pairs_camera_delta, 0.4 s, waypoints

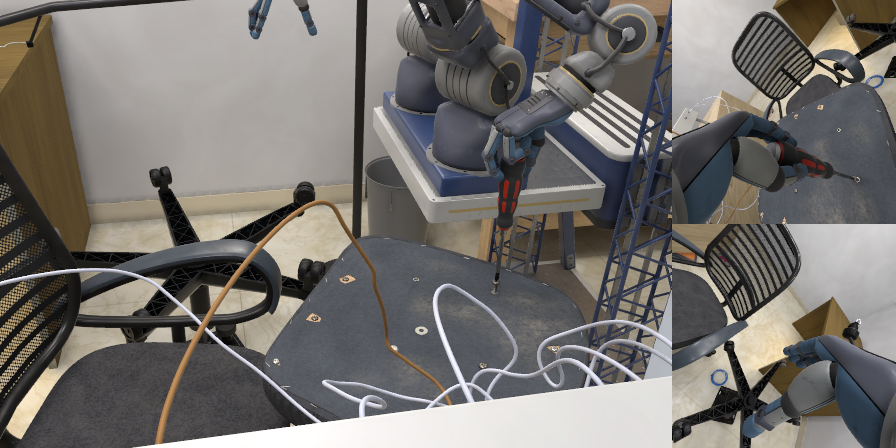R -91 -337 1220, 0 86 51, -98 9 -16, 81, tips 13 -10 103, 18 89 104, 3 90 105, -11 90 102. L 237 -74 951, -5 86 50, 99 -4 16, 21, tips 13 -21 104, 20 -53 105, 6 -55 105, -8 -36 47. Camera 1289, 1 -86 -51

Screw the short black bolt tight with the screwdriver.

R: position x=+0 y=+0 z=+0 rotation rx=+0.0 ry=-0.1 rz=+0.0 | L: position x=+0 y=+2 z=+1 rotation rx=-0.1 ry=-2.4 rz=-1.2 grip=-15 thumb thumb_x=+0 thumb_y=-22 thumb_z=-7 index index_x=-1 index_y=+4 index_z=-2 middle middle_x=-1 middle_y=+17 middle_z=-8 ring ring_x=+0 ring_y=+0 ring_z=+0
